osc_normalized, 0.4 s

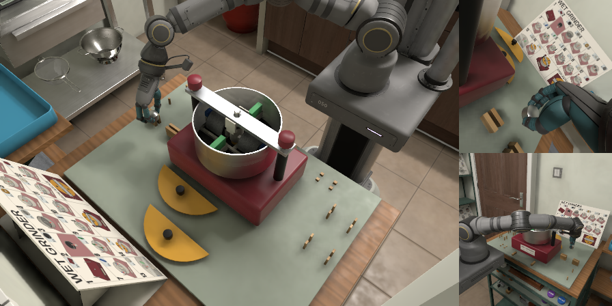R 516 -357 111, -6 -1 -100, 98 18 -6, 19, tips 13 22 104, 21 53 105, 6 55 105. Base. Camera 883 211 828, -45 -38 -81, -64 76 0

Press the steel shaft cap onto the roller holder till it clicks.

[0.044, 0.334, 0.451, 0.013, -0.011, -0.487, 0.88, 0.000, 0.000, 0.000, 0.000, 0.000, 0.000, 0.000, 0.000, 0.000, 0.000, 0.000, 0.000]
